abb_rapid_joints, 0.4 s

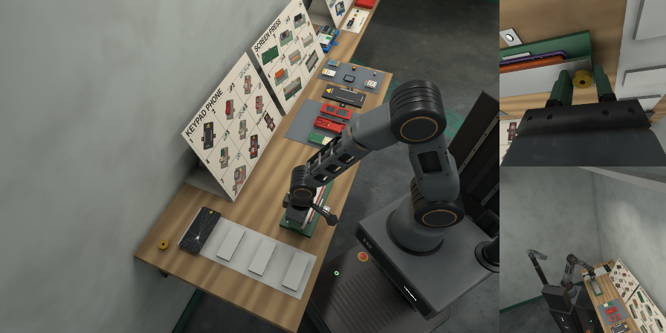R joints 39 19 132 0 29 16, 316 -211 51, 0 0 -100, 83 56 0, 38. Torso joints 513. Base. Camera 701 209 1035, -29 -54 -79, -86 50 -2
MoveAbsJ [39.5,19.4,131.9,0.2,28.6,16.0], vmax, fine, tool0;
g_MoveTo 38.0;
Set_torso [512.6];
Set_base [0.0,0.0,0.0];

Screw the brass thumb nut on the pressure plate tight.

MoveAbsJ [39.2,19.5,131.8,-0.6,28.8,-8.6], vmax, fine, tool0;
g_MoveTo 20.8;
Set_base [0.1,0.0,0.0];
